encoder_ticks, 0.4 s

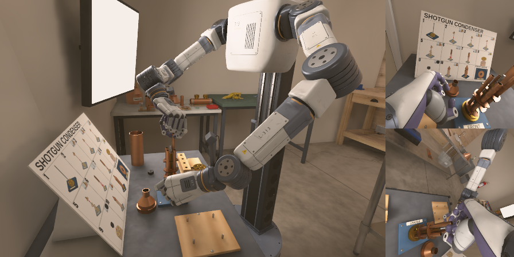R joints 53 9 -67 71 84 -63 -76, 522 112 212, 19 18 -97, -46 89 7, 0, tips 18 35 106, 19 54 108, 7 45 63, -10 43 56, -22 41 51. L joints 55 42 -107 60 19 28 110, 569 197 96, -12 -76 -64, -99 15 0, 11, tips 18 -28 107, 18 -66 108, 6 -43 74, -10 -40 66, -21 -39 59. Torso joints 860. Base. Camera 815 694 464, -51 -80 -31, -85 53 3
2653,2148,1283,2854,3009,1335,1185,0,18,35,106,19,54,108,7,45,63,-10,43,56,-22,41,51,2678,2530,834,2733,2262,2368,3296,11,18,-28,107,18,-66,108,6,-43,74,-10,-40,66,-21,-39,59,860,0,0,2048

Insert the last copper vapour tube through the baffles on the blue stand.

2643,2141,1281,2836,3007,1344,1168,0,18,41,103,20,48,104,7,44,63,-10,44,56,-21,41,52,2678,2530,834,2732,2262,2368,3297,12,18,-28,107,18,-66,108,6,-43,74,-10,-40,66,-21,-39,58,860,0,0,2048
